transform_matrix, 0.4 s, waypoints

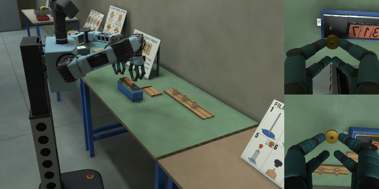R 446 -57 203, -1 -1 -100, -27 96 -1, 21, tips 19 -18 132, 19 19 132, -19 12 130, -19 -12 130. L 396 232 134, 0 0 -100, 25 -97 0, 20, tips 19 19 131, 19 -16 131, -19 -8 129, -19 7 127. Base. Camera 57 -1567 826, 24 87 -42, 96 -27 0
right matrix: -0.962 -0.273 -0.010 0.446 -0.273 0.962 -0.015 -0.057 0.014 -0.011 -1.000 0.203; gripper: 0.021; thumb: 0.019 -0.018 0.132; index: 0.019 0.019 0.132; middle: -0.019 0.012 0.130; ring: -0.019 -0.012 0.130
left matrix: 0.968 0.250 0.003 0.396 0.250 -0.968 -0.003 0.232 0.002 0.004 -1.000 0.134; gripper: 0.020; thumb: 0.019 0.019 0.131; index: 0.019 -0.016 0.131; middle: -0.019 -0.008 0.129; ring: -0.019 0.007 0.127
base: 0.000 0.000 0.000

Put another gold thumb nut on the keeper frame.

right matrix: -0.898 -0.440 0.000 0.497 -0.440 0.898 -0.006 0.066 0.003 -0.006 -1.000 0.144; gripper: 0.006; thumb: 0.019 -0.016 0.131; index: 0.018 0.016 0.130; middle: -0.019 0.015 0.130; ring: -0.019 -0.015 0.130
left matrix: 0.967 0.256 -0.006 0.393 0.256 -0.967 0.000 0.237 -0.006 -0.002 -1.000 0.122; gripper: 0.004; thumb: 0.019 0.013 0.129; index: 0.019 -0.006 0.127; middle: -0.019 -0.008 0.128; ring: -0.019 0.006 0.127
